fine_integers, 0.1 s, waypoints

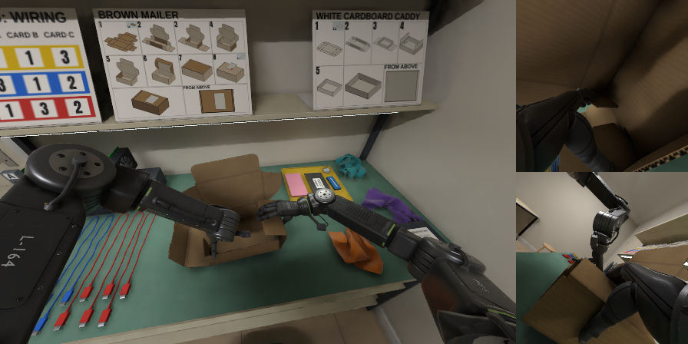R 476 -108 96, 3 62 -78, 2 78 62, 81, tips 12 -7 104, 18 95 102, 3 88 105, -11 93 101, -24 88 86. L 454 101 62, -19 33 -92, -97 -19 13, 81, tips 9 30 89, 21 -109 91, 2 -108 92, -11 -110 89, -25 -104 72. Base. Head -8 40. Camera 137 -14 629, 75 -11 -65, -14 -99 0
47563,-10831,9552,473,29502,10308,8060,1235,-708,10428,1760,9461,10192,302,8845,10504,-1089,9296,10055,-2399,8826,8553,45429,10112,6216,-22550,19132,5539,8060,890,3035,8930,2076,-10895,9079,198,-10821,9237,-1076,-10982,8947,-2529,-10353,7194,0,0,0,-1447,7035

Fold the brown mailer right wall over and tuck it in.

47598,-10583,9513,465,29529,10340,7066,1385,2391,10727,1757,9022,10385,302,8596,10511,-1089,9170,10090,-2411,8818,8536,45395,10170,5947,-22529,19033,5696,8060,2043,2685,9231,-112,-9827,9252,2343,-10760,8989,-1069,-10999,8936,-2550,-10414,7073,-16,-18,0,-1447,7035
